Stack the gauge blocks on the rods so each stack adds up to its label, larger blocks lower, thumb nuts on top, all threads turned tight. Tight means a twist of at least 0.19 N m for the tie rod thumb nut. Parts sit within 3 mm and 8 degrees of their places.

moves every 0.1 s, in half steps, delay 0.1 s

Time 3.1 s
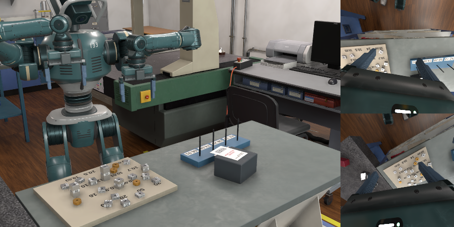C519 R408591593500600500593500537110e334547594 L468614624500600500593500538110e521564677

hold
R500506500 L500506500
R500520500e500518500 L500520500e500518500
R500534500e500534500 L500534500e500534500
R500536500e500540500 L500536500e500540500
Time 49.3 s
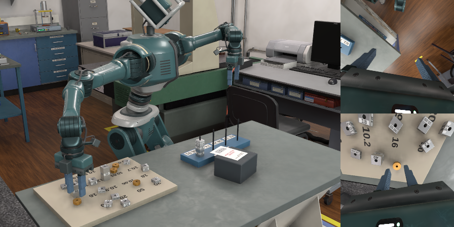C519 R427658521500600500588500453036e420590595 L575622720500600500540500592110e575572795

R500530500
R500534500
R500528500
R500516500500500500484
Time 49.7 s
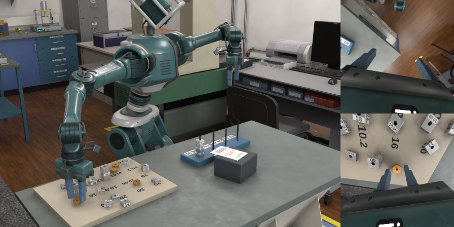C519 R427663521500600500588500453036e422590594 L575622720500600500540500592110e575572795

R500508500
hold
hold
R500502500
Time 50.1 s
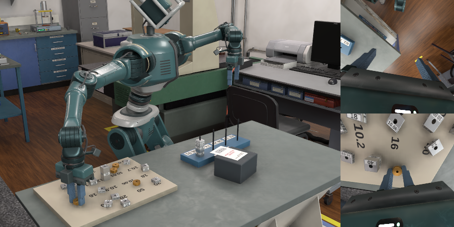C519 R427666521500600499588500453025e423590593 L575622720500600500540500592110e575572795

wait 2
R500488500
R505470503
R520450516
R536436531500498500500
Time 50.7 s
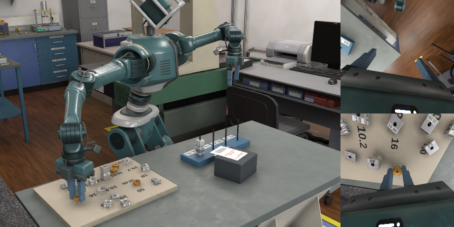C519 R428661522500600500588500453025e421590594 L575622720500600500540500592110e575572795

R553438545500492500500e458500530
R566450555500484500500
R575464561502474500500
R578474566502466502500
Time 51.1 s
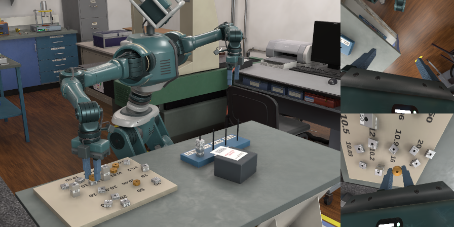C519 R440649532500600499592500461025e412589600 L575622720500600500540500592110e575571795

R583480568502462500500
R580482566502462500500e497504505
R580484566502462500500e502508500
R583482568502462500500
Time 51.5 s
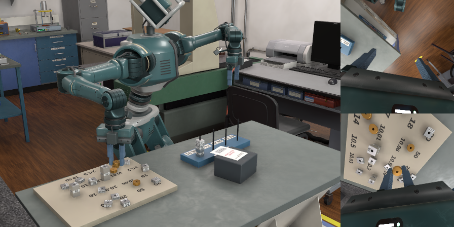C519 R458644546499600499599501488025e409589603 L575623720500600500540500592110e575572795

R581482568502462500500
R580482566502462500500
R580482566502462500500
R580482566502462500500
